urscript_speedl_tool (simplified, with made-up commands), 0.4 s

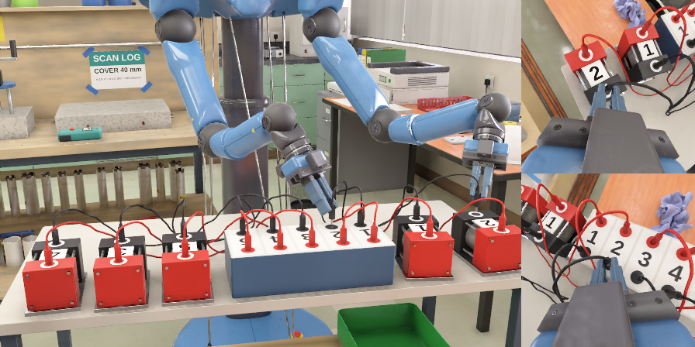R 138 426 1148, 45 76 -47, -72 0 -69, 13. L 485 424 1216, -30 77 -57, -89 -1 45, 13. Base. Camera 1399, 0 29 96, 100 1 0

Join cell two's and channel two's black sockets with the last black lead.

right: speedl(in_tool([-0.017, 0.000, 0.023, 0.00, 0.00, 0.00]), a=5)
right: rq_move(255)
left: speedl(in_tool([-0.020, -0.001, 0.022, 0.00, 0.00, 0.00]), a=5)
left: rq_move(254)
set_base([0.000, 0.000, 0.000])
